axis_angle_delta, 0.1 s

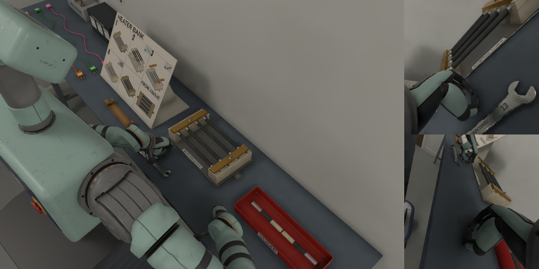R 260 -253 1, 0 0 -100, 74 67 0, 3, tips 15 27 90, 15 49 91, 6 36 55. L 334 73 0, 0 0 -100, -100 2 0, 3, tips 15 -28 90, 15 -49 91, 5 -38 53. Base. Camera -108 -540 1011, 46 44 -77, 68 -74 -1

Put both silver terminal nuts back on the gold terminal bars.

right position: 0.2 0.1 1.9; rotation: -0.06 0.00 1.00 4.1; gripper: 0.0; thumb: 0.1 0.7 -0.3; index: 0.1 -0.7 -0.3; middle: 0.0 0.0 -0.1
left position: 0.2 -0.1 1.4; rotation: 0.02 0.01 1.00 2.3; gripper: 0.0; thumb: 0.1 -0.8 -0.3; index: 0.1 0.8 -0.3; middle: 0.0 0.0 -0.1
base: 0.0 0.0 0.0
